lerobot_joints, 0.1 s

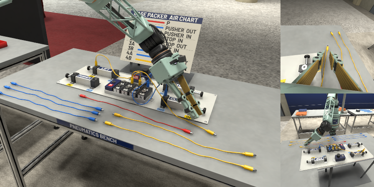R joints 23 68 59 -54 60 -65, 902 -630 68, -20 -68 -71, -96 28 0, 21. Torso joints 167. Camera 128 -725 567, 80 34 -49, 41 -91 3
{"j1.pos": 23.1, "j2.pos": 68.0, "j3.pos": 59.3, "j4.pos": -53.9, "j5.pos": 60.2, "j6.pos": -65.3, "grip.pos": 12, "t1.pos": 167.5}

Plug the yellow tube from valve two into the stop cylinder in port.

{"j1.pos": 23.7, "j2.pos": 68.4, "j3.pos": 58.8, "j4.pos": -53.9, "j5.pos": 59.8, "j6.pos": -65.7, "grip.pos": 12, "t1.pos": 167.5}
